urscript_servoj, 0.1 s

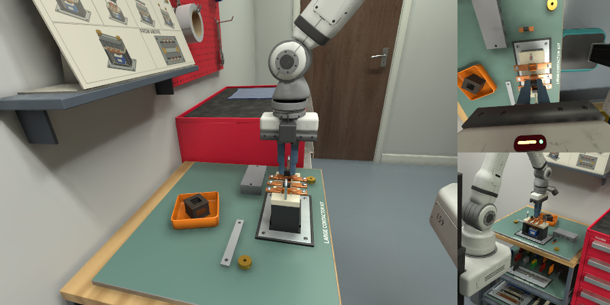R joints 4 16 124 0 39 -97, 473 -31 942, 0 0 -100, -100 -5 0, 13. Torso joints 483. Base. Camera 429 458 1199, 31 -86 -40, -95 -31 -7
servoj([0.0767, 0.2871, 2.1641, 0.0056, 0.6889, -1.6985])
rq_move(226)
set_torso([0.483])
set_base([0.000, 0.000, 0.0000])

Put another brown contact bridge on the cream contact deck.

servoj([0.0766, 0.3026, 2.1703, 0.0058, 0.6679, -1.7074])
rq_move(255)
